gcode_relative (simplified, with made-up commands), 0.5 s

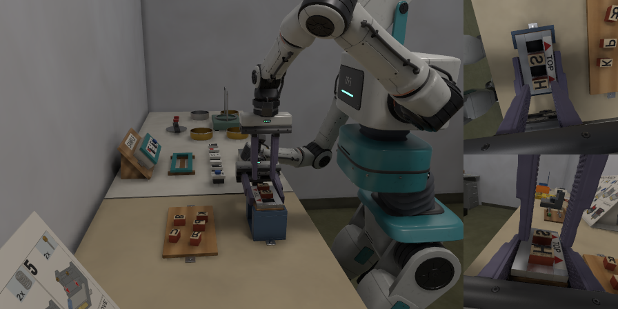R 364 107 88, -10 98 -17, 99 10 1, 70. L 369 61 139, 0 0 -100, 99 10 0, 37. Base. Camera 456 997 505, 0 -95 -31, -100 0 0

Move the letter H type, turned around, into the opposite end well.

T1 G91 G1 X0.0 Y0.0 Z0.0 A0.0 B0.0 C0.0 S50.0
T2 G91 G1 X-0.5 Y0.5 Z-16.8 A-0.2 B0.3 C0.0 S36.8
